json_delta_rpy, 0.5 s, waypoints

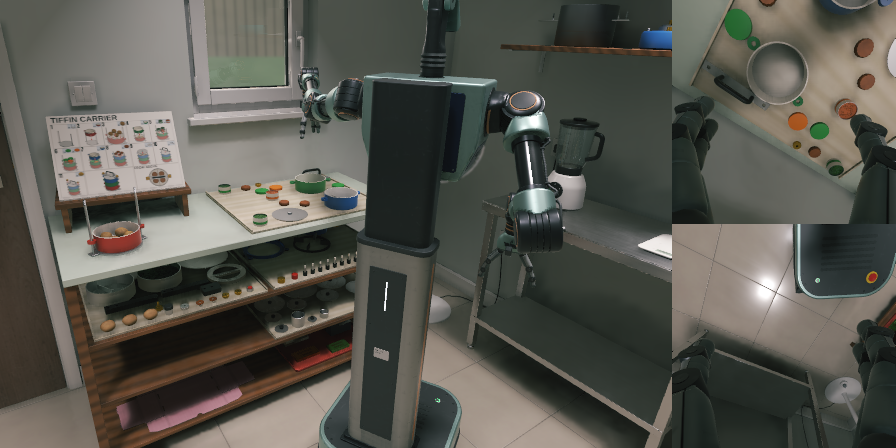R 161 -268 794, 0 0 -100, 0 100 0, 126, tips 0 -75 146, 12 74 147, -12 74 147. L 529 652 1073, 0 0 -100, -100 -10 0, 126, tips 0 72 146, 12 -71 147, -12 -71 147. Base. Camera -1196 -357 1465, 83 42 -38, 46 -89 3

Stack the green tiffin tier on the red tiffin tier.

{"right": {"position": {"x": 0.1, "y": 0.3, "z": 0.1}, "index": {"index_x": 0.0, "index_y": -0.1, "index_z": 0.0}, "middle": {"middle_x": 0.0, "middle_y": -0.1, "middle_z": 0.0}}, "left": {"position": {"x": -6.9, "y": -5.0, "z": -40.6}, "rotation": {"roll": 0.0, "pitch": 0.1, "yaw": -1.3}, "thumb": {"thumb_x": 0.0, "thumb_y": 14.2, "thumb_z": -7.7}, "index": {"index_x": 0.0, "index_y": -15.0, "index_z": -7.6}, "middle": {"middle_x": 0.0, "middle_y": -14.6, "middle_z": -7.4}}, "base": {"forward": 0.0, "left": 0.1, "turn_left": 0.0}}
